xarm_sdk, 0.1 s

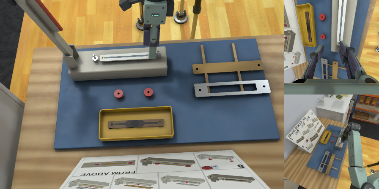R 680 -198 940, 31 -13 -94, -94 11 -32, 48. Camera 1113 -260 1580, -42 2 -91, 16 98 -6
arm.set_servo_cartesian([680.1, -197.5, 940.4, -161.0, -5.1, -98.3])
arm.set_gripper_position(341)

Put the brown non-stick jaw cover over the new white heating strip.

arm.set_servo_cartesian([692.7, -146.0, 950.4, -151.5, -4.5, -98.7])
